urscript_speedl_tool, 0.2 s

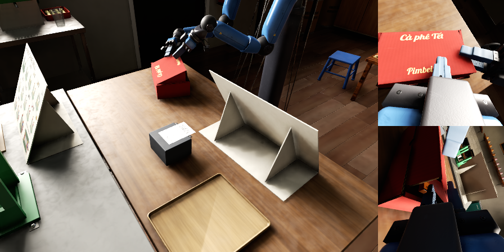R -107 571 1290, -23 21 -95, -35 -93 -13, 28. L -66 531 1227, -71 71 3, 4 0 100, 0. Base. Camera 676, 0 63 78, 100 0 0

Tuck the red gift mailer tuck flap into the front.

speedl(in_tool([0.017, -0.014, -0.080, 0.00, 0.00, 0.00]), a=5) # right
rq_move(176) # right
speedl(in_tool([0.000, 0.000, 0.000, 0.00, 0.00, 0.00]), a=5) # left
rq_move(255) # left
set_base([0.000, 0.000, 0.00])
